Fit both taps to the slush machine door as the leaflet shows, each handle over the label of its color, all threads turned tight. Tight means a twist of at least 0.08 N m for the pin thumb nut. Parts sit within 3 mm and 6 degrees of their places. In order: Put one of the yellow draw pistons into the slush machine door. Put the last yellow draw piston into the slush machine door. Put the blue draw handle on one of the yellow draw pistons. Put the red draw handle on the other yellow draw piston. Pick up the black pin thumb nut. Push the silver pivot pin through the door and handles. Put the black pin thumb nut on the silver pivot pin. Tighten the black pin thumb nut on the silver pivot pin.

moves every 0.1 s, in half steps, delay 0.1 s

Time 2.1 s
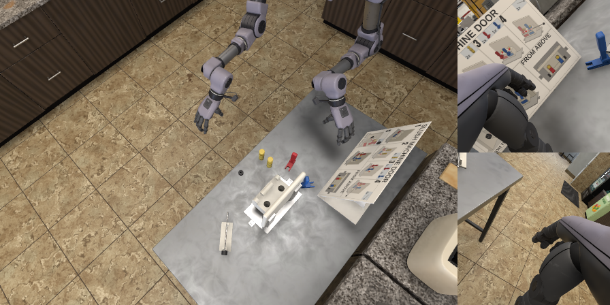C565 R463756406500600500429500429096t515488623i526605624m505606625r484606622l460602603e514705499 L596756388498600495456504590096t515512623i526395624m505394625r484394622l460398603e638718476

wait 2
R496502504500502502500
R488504510502504504500
R482504518502506506500
R474506524504508508500
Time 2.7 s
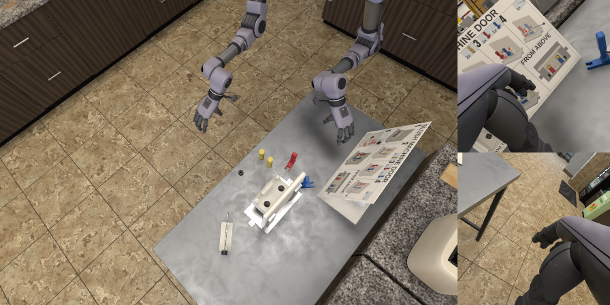C565 R462757408498600501428499431096t515488623i526605624m505606625r484606622l460602603e514706500 L596756388498600495456504590096t515512623i526395624m505394625r484394622l460398603e638718476

R466508532504512510500
R458506540504514514500
R454506550506516516500
R448506556508520518500
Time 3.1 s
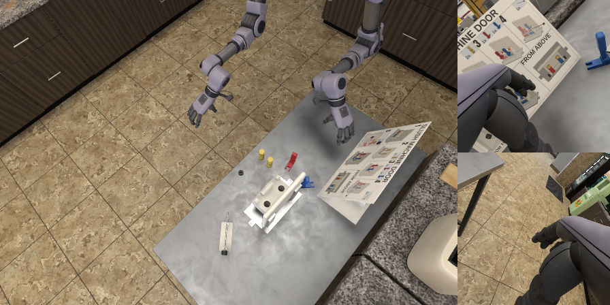C565 R452758418488599505421494439096t515488623i526605624m505606625r484606622l460602603e514709504 L596756388498600495456504590096t515512623i526395624m505394625r484394622l460398603e638718476

R439502563508522522500
R435498573508522526500
R431492583508524530500
R431484589506526532500
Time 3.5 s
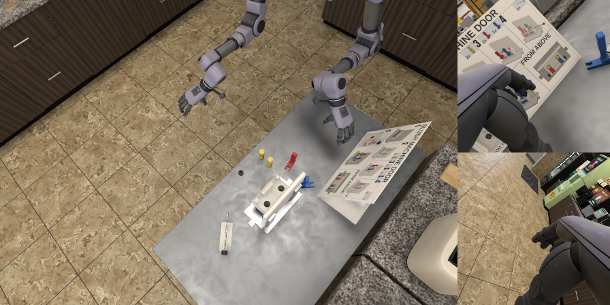C565 R439758431474596513415483450096t515488623i526605624m505606625r484606622l460602603e514711509 L596756388498600495456504590096t515512623i526395624m505394625r484394622l460398603e638718476

R427474599506528538500
R429464603508528540500
R431452609508528542500
R433436617506528548500
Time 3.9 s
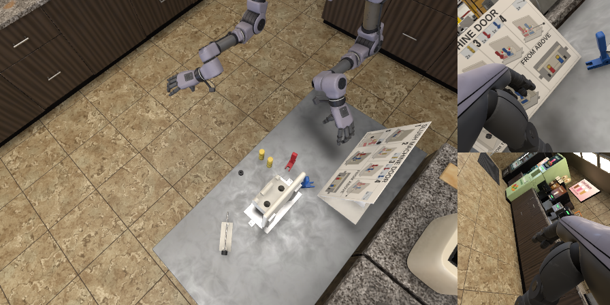C565 R421749457450583526415458469096t515488623i526605624m505606625r484606622l460602603e515717520 L596756388498600495456504590096t515512623i526395624m505394625r484394622l460398603e638718476

R441422624506526552500
R451410626506524556500
R459402626503520560500
R465398626499514566500
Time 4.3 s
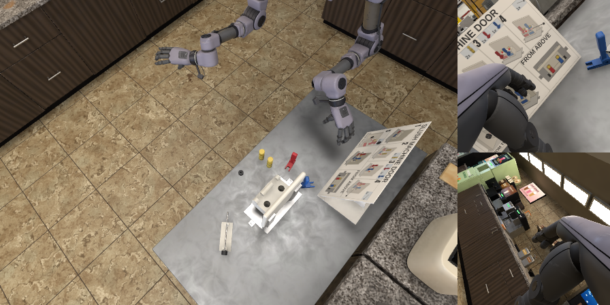C565 R410732481429560537431431481096t515488623i526605624m505606625r484606622l460602603e516720530 L596756388498600495456504590096t515512623i526395624m505394625r484394622l460398603e638718476

R469398620499502570500
R479406600501488566500
R489412574501474560500
R496414552504460554500
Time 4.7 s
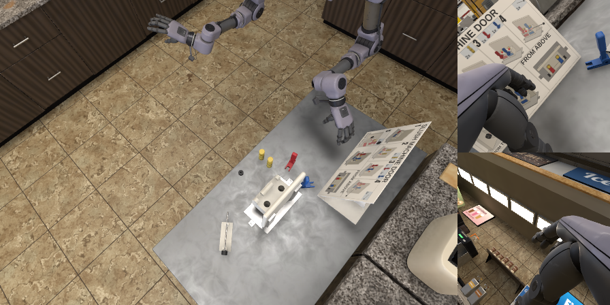C565 R404709505408520533473406480096t515488623i526605624m505606625r484606622l460602603e516721549 L596756388498600495456504590096t515512623i526395624m505394625r484394622l460398603e638718476

R498428522508448542500
R500442498510438530500
R504458482514432516500
R508472476518430504500
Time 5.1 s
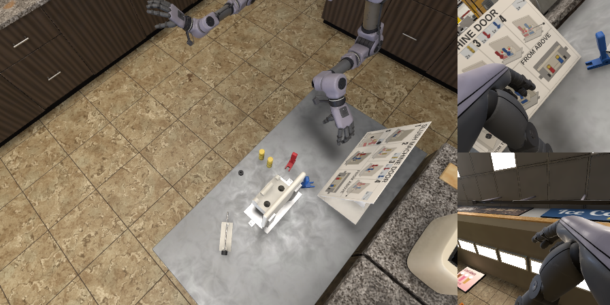C565 R403693506401492493509404472096t515488623i526605624m505606625r484606622l460602603e510717572 L596756388498600495456504590096t515512623i526395624m505394625r484394622l460398603e638718476

R516484474524428492500
R522498474528434482500
R526510476532440474500
R530520478536444466500
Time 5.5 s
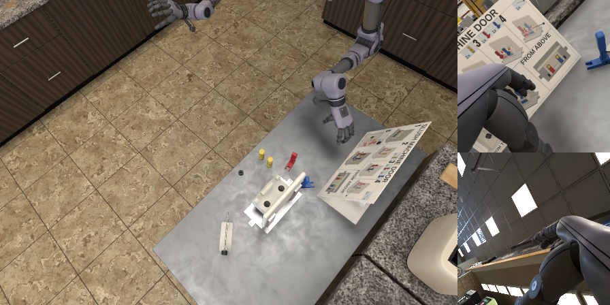C565 R409692498420511440518410459096t515488623i526605624m505606625r484606622l460602603e498700596 L596756388498600495456504590096t515512623i526395624m505394625r484394622l460398603e638718476

R530530486538452460500
R530536494542464456500
R528538500544474454500e448402546
R524536508544482456500e452408530
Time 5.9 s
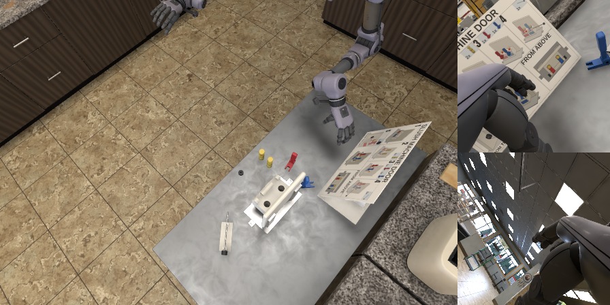C565 R416700495446548430508421440096t515488623i526605624m505606625r484606622l460602603e489686605 L596756388498600495456504590096t515512623i526395624m505394625r484394622l460398603e638718476

R522538512546492456500
R518534516544500460500
R514530518542508464500
R510526516540514468500
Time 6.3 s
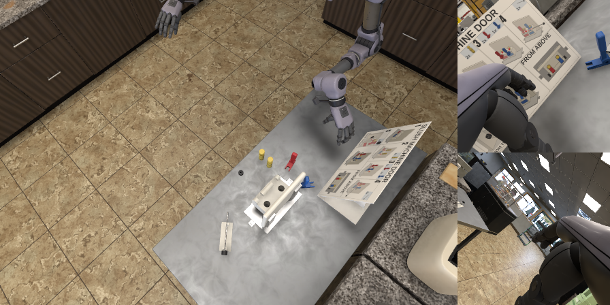C565 R421710499469582451489446416096t515488623i526605624m505606625r484606622l460602603e479666610 L596756388498600495456504590096t515512623i526395624m505394625r484394622l460398603e638718476

R508520514536518474500e452410482
R504514512532522480500e454412474
R502508506528526484500
R502504500522526490500
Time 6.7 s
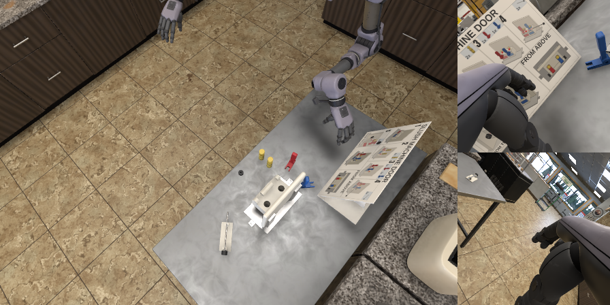C565 R423714504480596479468473409096t515488623i526605624m505606625r484606622l460602603e469646607 L596756388498600495456504590096t515512623i526395624m505394625r484394622l460398603e638718476

R502502496518526494500
R502500492512524498500
R504498484508522500500
R506496480504520502500
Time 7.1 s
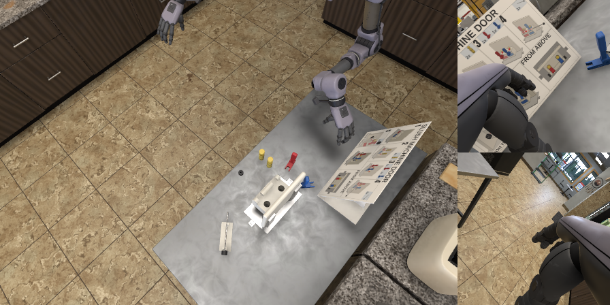C565 R423715503481598494450485414096t515488623i526605624m505606625r484606622l460602603e460631597 L596756388498600495456504590096t515512623i526395624m505394625r484394622l460398603e638718476

R508494476500518504500
R510494472496516504500
R512494470494514504500
R516494468492512504500
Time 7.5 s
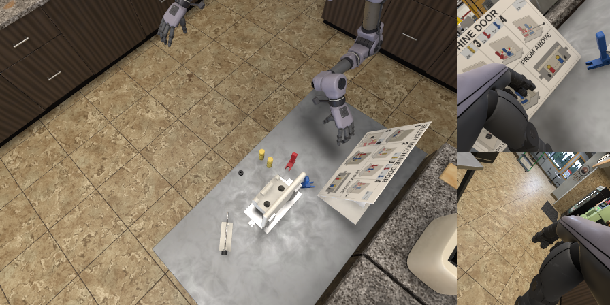C565 R425714498477597496440483422096t515488623i526605624m505606625r484606622l460602603e455620584 L596756388498600495456504590096t515512623i526395624m505394625r484394622l460398603e638718476

R518494468490508504500
R520494468488506502500
R522496468488506500500
R520496470488504500500
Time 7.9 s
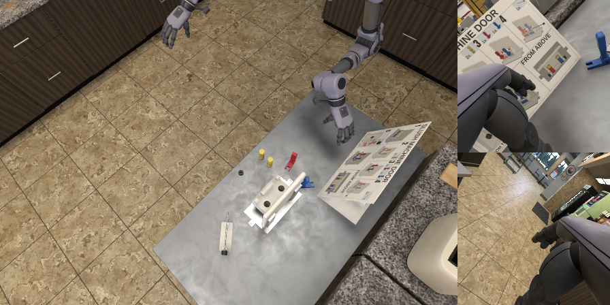C565 R429712490475596489435475428096t515488623i526605624m505606625r484606622l460602603e451615572 L596756388498600495456504590096t515512623i526395624m505394625r484394622l460398603e638718476

R520496472488502500500
R520498476488500500500
R520498478490500498500
R518498480492500498500
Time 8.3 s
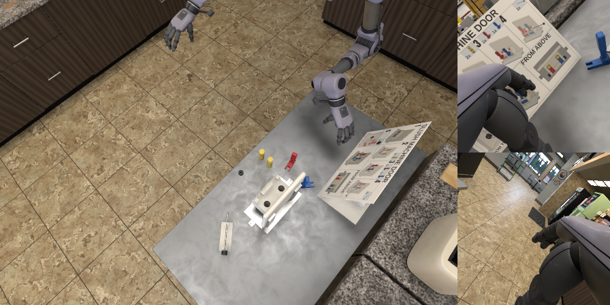C565 R433711484475595481434469431096t515488623i526605624m505606625r484606622l460602603e450612563 L596756388498600495456504590096t515512623i526395624m505394625r484394622l460398603e638718476

R514498484492500500500
R512500488494500498500
R510500492496500498500
R506498494
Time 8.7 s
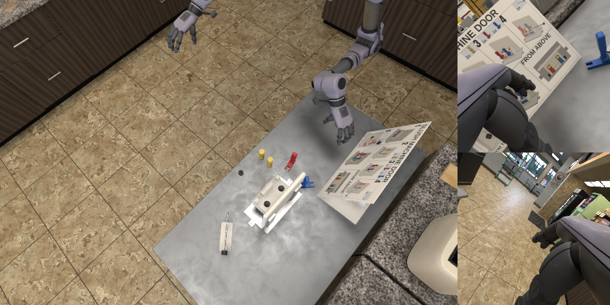C565 R437711481476594477434466433096t515488623i526605624m505606625r484606622l460602603e449611557 L596756388498600495456504590096t515512623i526395624m505394625r484394622l460398603e638718476

hold
R500500500
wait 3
B501498502
B504495505
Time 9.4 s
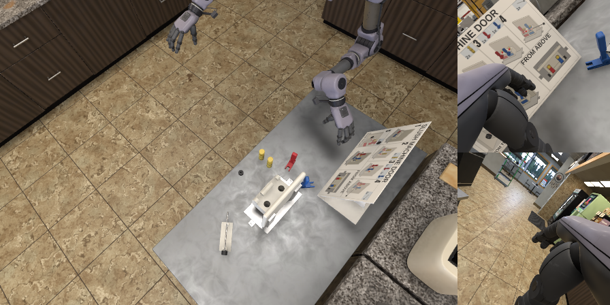C565 R437711480476594476434466433096t515488623i526605624m505606625r484606622l460602603e449611556 L596756388498600495456504590096t515512623i526395624m505394625r484394622l460398603e638718476

B507491509
B510487513
B513483517
B516480521
